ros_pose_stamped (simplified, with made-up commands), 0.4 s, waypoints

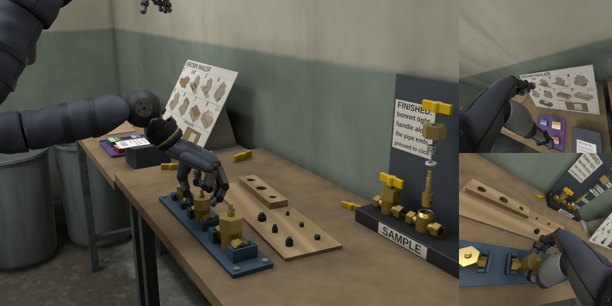R 157 -496 62, 0 0 -100, 51 -86 0, 30, tips 16 25 125, 24 69 125, 6 69 126, -10 43 56, -22 42 51. L 581 -94 427, 0 0 -100, -100 0 0, 96, tips 15 12 123, 21 -106 124, 4 -106 125, -13 -107 122, -28 -104 102. Base. Camera -624 -1000 448, 83 47 -30, 48 -88 -3
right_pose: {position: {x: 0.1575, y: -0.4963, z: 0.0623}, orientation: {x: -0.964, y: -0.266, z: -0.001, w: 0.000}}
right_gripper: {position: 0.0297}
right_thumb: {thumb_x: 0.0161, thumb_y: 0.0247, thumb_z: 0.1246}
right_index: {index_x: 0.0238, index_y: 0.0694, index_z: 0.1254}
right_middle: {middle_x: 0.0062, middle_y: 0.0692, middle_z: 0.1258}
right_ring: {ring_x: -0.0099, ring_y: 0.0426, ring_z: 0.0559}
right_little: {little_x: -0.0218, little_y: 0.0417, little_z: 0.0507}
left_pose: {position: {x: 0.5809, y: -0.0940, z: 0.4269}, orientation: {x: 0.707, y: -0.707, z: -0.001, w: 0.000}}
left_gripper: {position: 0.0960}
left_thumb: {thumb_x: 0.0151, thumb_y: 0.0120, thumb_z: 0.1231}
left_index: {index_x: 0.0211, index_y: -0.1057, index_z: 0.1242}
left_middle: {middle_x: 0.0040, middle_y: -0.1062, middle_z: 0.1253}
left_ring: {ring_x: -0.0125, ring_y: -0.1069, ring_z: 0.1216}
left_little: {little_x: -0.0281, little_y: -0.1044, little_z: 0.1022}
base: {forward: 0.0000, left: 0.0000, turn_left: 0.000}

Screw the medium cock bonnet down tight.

right_pose: {position: {x: 0.1561, y: -0.4959, z: 0.0629}, orientation: {x: -0.964, y: -0.267, z: -0.001, w: 0.000}}
right_gripper: {position: 0.0401}
right_thumb: {thumb_x: 0.0161, thumb_y: 0.0194, thumb_z: 0.1246}
right_index: {index_x: 0.0240, index_y: 0.0755, index_z: 0.1255}
right_middle: {middle_x: 0.0063, middle_y: 0.0753, middle_z: 0.1259}
right_ring: {ring_x: -0.0100, ring_y: 0.0417, ring_z: 0.0574}
right_little: {little_x: -0.0211, little_y: 0.0409, little_z: 0.0511}
left_pose: {position: {x: 0.5803, y: -0.0935, z: 0.4273}, orientation: {x: 0.707, y: -0.707, z: 0.000, w: 0.000}}
base: {forward: 0.0000, left: -0.0001, turn_left: 0.000}
